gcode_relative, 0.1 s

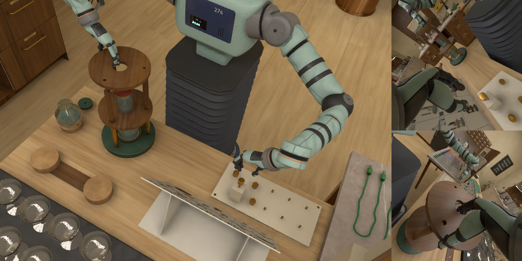R 385 -196 372, 0 0 -100, 22 97 0, 69, tips 14 -1 106, 18 80 107, 4 81 105. L 421 355 230, 0 0 -100, -5 100 0, 31, tips 11 -18 104, 18 -61 105, 4 -61 105. Base. Camera 1005 438 1115, -56 -26 -79, -51 85 8

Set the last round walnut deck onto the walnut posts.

T1 G91 G1 X-0.2 Y0.1 Z-3.0 A0.2 B0.5 C0.0 S54.3
T2 G91 G1 X0.0 Y0.0 Z0.0 A0.0 B0.0 C0.0 S30.5
